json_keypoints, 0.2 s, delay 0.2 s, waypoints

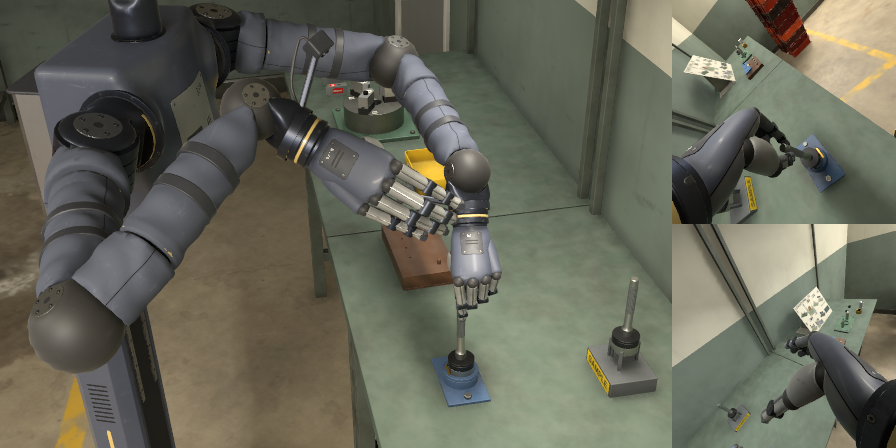R 509 -251 506, 63 50 -60, 64 -77 3, 96, tips 15 -12 123, 21 106 124, 4 106 125, -13 107 122, -28 104 102. L 538 -14 149, 0 1 -100, -21 98 1, 2, tips 16 -35 124, 16 -58 125, 7 -45 63, -10 -43 56, -22 -42 51. Base. Camera 634 -1154 1023, -21 82 -53, 97 22 -5
{"right": {"points": [434.3, -310.6, 577.8, 472.1, -206.3, 504.0, 546.7, -295.0, 507.9], "thumb": [14.9, -12.0, 123.1], "index": [21.1, 105.7, 124.2], "middle": [3.9, 106.3, 125.3], "ring": [-12.5, 106.7, 121.6], "little": [-28.2, 104.4, 102.2]}, "left": {"points": [538.0, -14.4, 269.5, 535.6, -3.0, 149.5, 540.2, -24.1, 149.4], "thumb": [15.8, -34.6, 124.1], "index": [16.0, -57.5, 125.2], "middle": [6.6, -44.9, 62.6], "ring": [-9.7, -42.6, 55.9], "little": [-22.0, -41.7, 50.8]}, "base": [0.0, 0.0, 0.000]}

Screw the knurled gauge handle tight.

{"right": {"points": [434.5, -309.9, 577.8, 472.3, -205.5, 504.1, 546.9, -294.2, 507.9]}, "left": {"points": [537.4, -14.3, 269.3, 542.1, -4.8, 149.4, 532.9, -22.6, 149.3], "thumb": [16.3, -45.2, 120.9], "index": [17.9, -46.5, 121.4], "middle": [6.6, -44.8, 62.4], "ring": [-9.9, -42.1, 56.4], "little": [-21.1, -40.3, 52.0]}, "base": [0.3, 0.0, 0.000]}
